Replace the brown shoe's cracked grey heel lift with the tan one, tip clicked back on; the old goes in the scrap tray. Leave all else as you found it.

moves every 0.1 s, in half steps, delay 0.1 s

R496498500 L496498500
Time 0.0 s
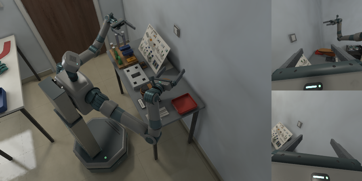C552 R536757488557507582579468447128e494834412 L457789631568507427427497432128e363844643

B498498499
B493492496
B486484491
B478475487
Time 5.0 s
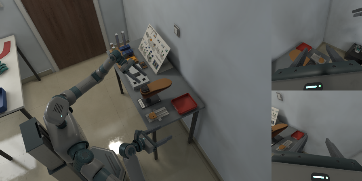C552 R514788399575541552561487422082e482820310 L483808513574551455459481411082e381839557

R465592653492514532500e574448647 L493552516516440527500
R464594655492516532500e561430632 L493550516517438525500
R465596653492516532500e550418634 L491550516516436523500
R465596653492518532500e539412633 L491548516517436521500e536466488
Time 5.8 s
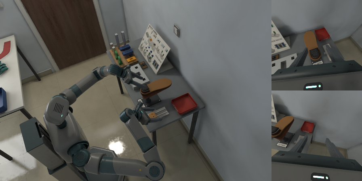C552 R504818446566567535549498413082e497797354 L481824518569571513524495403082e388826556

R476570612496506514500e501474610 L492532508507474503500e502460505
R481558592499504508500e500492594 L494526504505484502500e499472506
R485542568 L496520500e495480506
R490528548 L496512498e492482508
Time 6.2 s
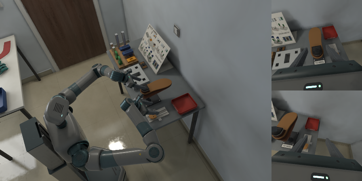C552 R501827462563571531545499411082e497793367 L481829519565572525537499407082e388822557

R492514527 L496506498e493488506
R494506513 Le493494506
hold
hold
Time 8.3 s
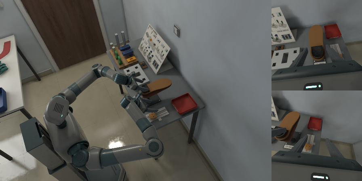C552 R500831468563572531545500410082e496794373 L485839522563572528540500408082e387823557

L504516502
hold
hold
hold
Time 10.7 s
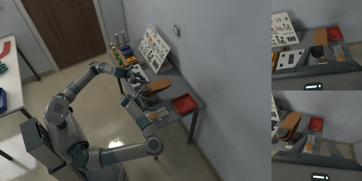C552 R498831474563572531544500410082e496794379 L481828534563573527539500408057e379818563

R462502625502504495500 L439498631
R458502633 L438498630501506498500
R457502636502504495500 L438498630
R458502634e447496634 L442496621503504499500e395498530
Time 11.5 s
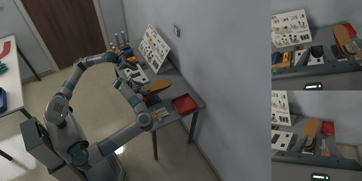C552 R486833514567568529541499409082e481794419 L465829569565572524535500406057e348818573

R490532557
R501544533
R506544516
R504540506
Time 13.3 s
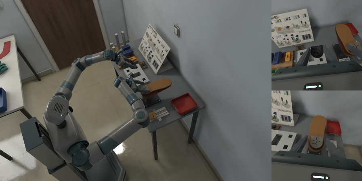C552 R486843522567568530541500409082e478801425 L463829572565572523534500406057e346819573

R499496497500500500460
R499498497501500498490
R499492497501500498490
R499484497500500500490
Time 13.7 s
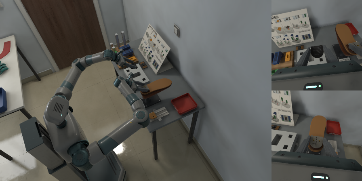C552 R486843522568567530541500409057e478800425 L464829572565572523534500406057e346819573

R499474497
R499466497
R501458494
R504446491
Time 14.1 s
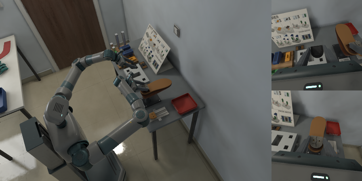C552 R486840522567568530541500409057e478798425 L464829572565572523534500406057e346819573

R520448476
R542460455501496498500
R566480431500492500500
R586494409500490500500 L500496496
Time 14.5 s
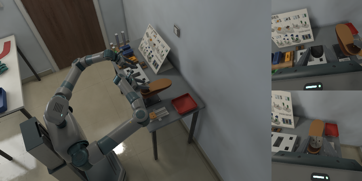C552 R489833518567567531542500409057e481795419 L463829572565572523534500406057e346819573

R600502398500488500500e565510369
R605508392500488500500e562512357
R612516397500486500500
R616526407500486500500
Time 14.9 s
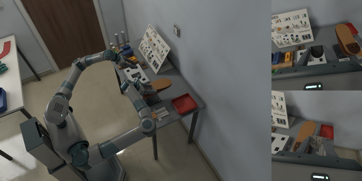C552 R505833504565567535547500412057e491796398 L464829572565572523534500406057e346818573

R622542427500488500500
R627560451
R624576477
R619588503
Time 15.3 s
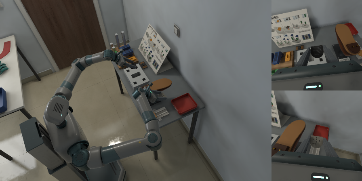C552 R523841493563568538552500415057e496803383 L464829572565572523534500406057e346818573

R613596522e497560516
R610600534e492558532
R605604540e488556547
R602602541
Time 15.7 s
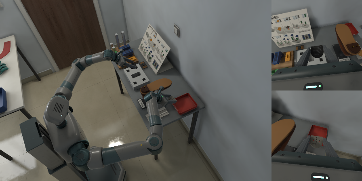C552 R541855496563568538553500415057e495811386 L463829572565572523534500406057e346819573

R596596541
R585586536
R569568531
R551550523
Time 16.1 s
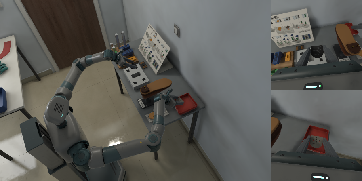C552 R556870503562568538553500415057e492819395 L464829572565572523534500406057e346819573

R532530516
R516516507
hold
hold
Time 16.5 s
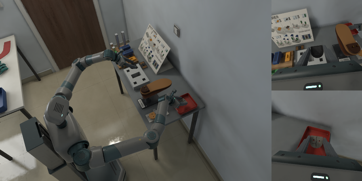C552 R562876505563568539553499415057e491822399 L464829572565572523534500406057e346819573

hold
hold
R503510499
R506526501
R512542503
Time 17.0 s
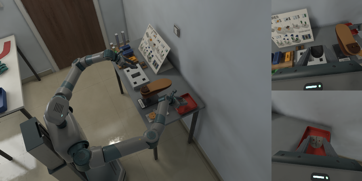C552 R562877506563567539553500415057e490823400 L463829572565572523534500406057e346819573

R515550505502500501500
R514548504
R510542502
R507532499
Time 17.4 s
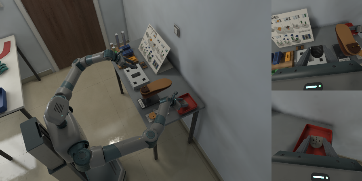C552 R565885507563568539553500415057e489827403 L464829572565572523534500406057e346819573

R503526497
R501522498
R501518498
hold
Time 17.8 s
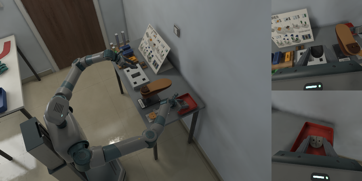C552 R565889507563567539553500415057e488829404 L464829572565572523534500406057e346819573

hold
hold
R497500497
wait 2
R497500497500498500525
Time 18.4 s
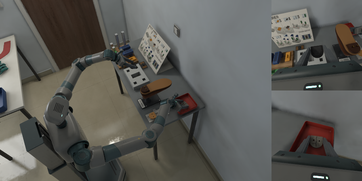C552 R566890507563567539553500415057e487830404 L463829572565572523534500406057e346819573

hold
R499498497
hold
R499494497
R495480496
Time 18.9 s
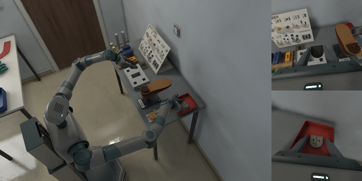C552 R565890507562567540554500416082e487830404 L464829572565572523534500406057e346819573

R490462493
R483434490
R471414487
R453410479499502502500e521450459
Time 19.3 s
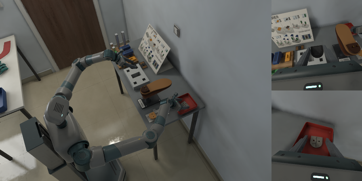C552 R564885506562567540554500416082e490826401 L464829572565572523534500406057e346819573

R432420472e522454455
R406444465499506502500e519468452
R385472458498508504500e516484450
R372492454498508504500
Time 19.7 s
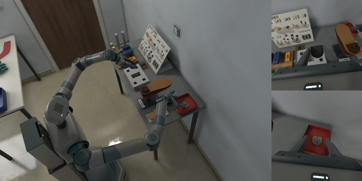C552 R554873503563568538552500415082e493820392 L463829572565572523534500406057e346819573

R364504450498508504500
R363508450498508504500
R361512449498508504500
R361510449497508503500e500512489
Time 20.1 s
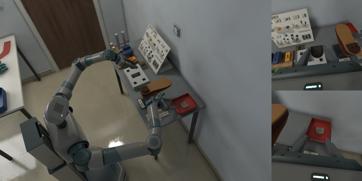C552 R533873496563569536549501413082e494821386 L463829572565572523534500406057e346819573

R361510449497508503500e497514501
R363510450497510503500e497512507
R366512451
R381510458498508504500
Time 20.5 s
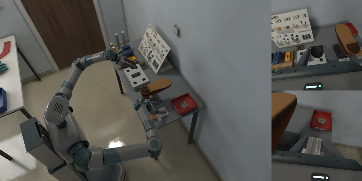C552 R512875488564570532545500411082e494823386 L463829572565572523534500406057e346819573

R398510463498506504500
R423506472498506504500
R444504479
R464502486
